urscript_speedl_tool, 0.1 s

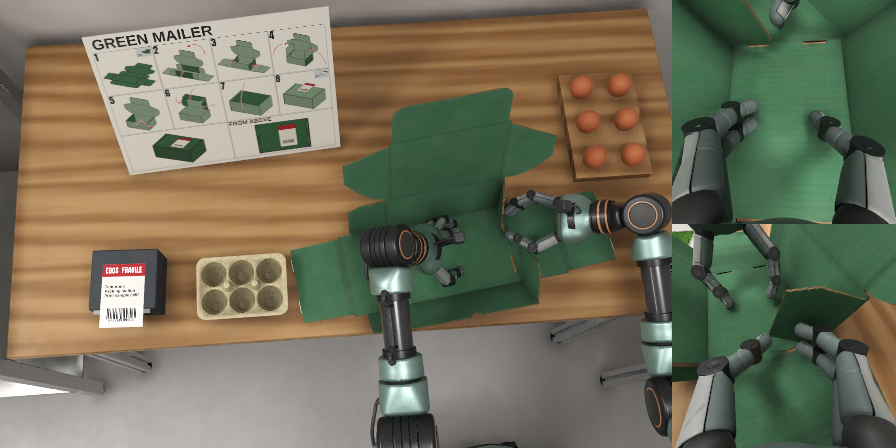R 331 1272 384, -81 57 10, 8 -6 99, 26, tips 0 -22 145, 12 20 147, -12 21 146. L 221 1300 337, 59 79 17, 15 10 -98, 55, tips 0 37 145, 12 -36 147, -12 -36 147. Base. Camera 1322, 0 96 29, 100 0 0

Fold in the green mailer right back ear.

speedl(in_tool([0.030, 0.006, 0.087, -0.04, -0.01, 0.01]), a=5) # right
rq_move(203) # right
set_thumb([0.000, 0.000, 0.000]) # right
set_index([0.000, 0.000, 0.000]) # right
set_middle([0.000, 0.000, 0.000]) # right
speedl(in_tool([0.000, 0.000, 0.000, 0.00, 0.00, 0.00]), a=5) # left
rq_move(139) # left
set_thumb([0.000, 0.000, 0.000]) # left
set_index([0.000, 0.000, 0.000]) # left
set_middle([0.000, 0.000, 0.000]) # left
set_base([0.000, 0.000, 0.00])
